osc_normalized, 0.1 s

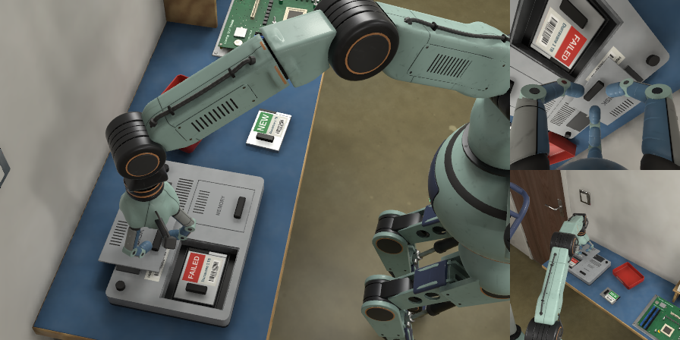R 511 374 64, 0 0 -100, 98 22 0, 35, tips 0 -25 133, 22 13 133, -22 12 133. Base. Camera 182 904 1052, 17 -58 -80, -96 -27 0

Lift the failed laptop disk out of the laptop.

[-0.062, 0.044, 0.006, 0.007, -0.007, 0.258, 0.51, 0.000, 0.000, 0.000, 0.000, 0.000, 0.000, 0.000, 0.000, 0.000, 0.000, 0.000, 0.000]
